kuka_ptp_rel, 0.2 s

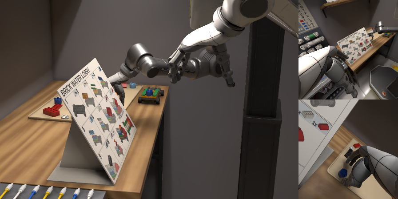R joints -1 13 -50 111 -18 -72 44, 452 -47 53, 0 0 -100, 99 17 0, 52, tips 13 17 134, 25 84 135, 7 85 135, -11 43 71. L joints -56 20 83 136 117 -103 -27, 30 500 345, -7 -33 -94, -98 19 0, 104, tips 9 10 133, 25 -112 135, 6 -113 135, -11 -113 131. Torso joints 874. Base. Camera -87 1430 578, 24 -92 -30, -97 -26 2

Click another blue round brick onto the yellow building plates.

R: PTP_REL {A1 -0.32, A2 0.13, A3 0.13, A4 -1.21, A5 -0.18, A6 1.51, A7 0.28}
R: GRIP(45.6)
R: SET_thumb({thumb_x 1.2, thumb_y 4.4, thumb_z 0.1})
R: SET_index({index_x 0.0, index_y -4.1, index_z 0.0})
R: SET_middle({middle_x 0.0, middle_y -4.1, middle_z 0.0})
